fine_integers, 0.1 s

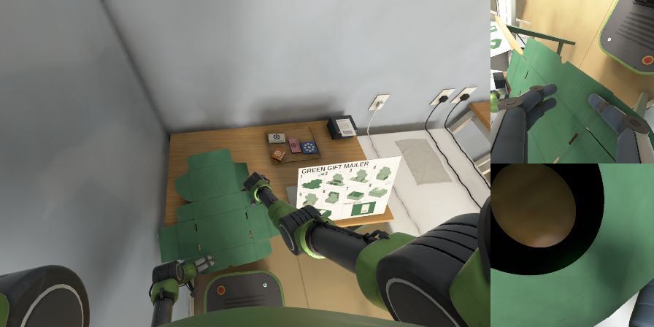R 567 -85 -8, 47 27 -84, 28 86 44, 59, tips 0 27 115, 12 103 129, -12 103 128. L 229 134 13, 29 -65 -71, -30 64 -71, 47, tips 0 33 146, 12 -31 147, -12 -31 147. Base. Camera 99 -7 1023, 51 -5 -86, -10 -99 0
56726,-8509,-812,5310,26078,5248,5899,0,2717,11532,1151,10308,12851,-1152,10344,12804,22875,13384,1339,-6004,26983,-11241,4708,0,3336,14574,1151,-3083,14683,-1152,-3083,14682,0,0,0

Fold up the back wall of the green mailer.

57280,-8007,-782,5302,25875,6178,5963,0,2747,11507,1151,10409,12751,-1152,10363,12786,23189,13380,3698,-6063,26864,-11234,4616,0,3292,14534,1152,-3117,14688,-1152,-3117,14688,-1,4,2
